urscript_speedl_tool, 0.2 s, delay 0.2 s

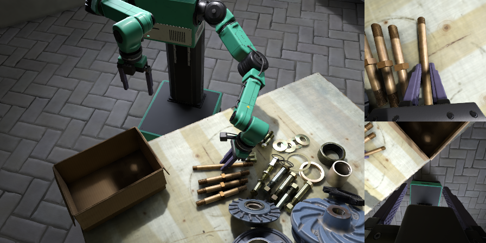R -176 774 779, 0 100 0, -95 0 32, 80. L 118 1046 638, -41 91 -3, -6 0 100, 17. Camera 1060, -3 77 63, 100 4 0

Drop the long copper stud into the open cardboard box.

speedl(in_tool([-0.007, 0.022, 0.004, 0.00, 0.00, 0.00]), a=5) # right
rq_move(0) # right
speedl(in_tool([0.037, -0.001, -0.083, 0.00, 0.00, 0.00]), a=5) # left
rq_move(255) # left
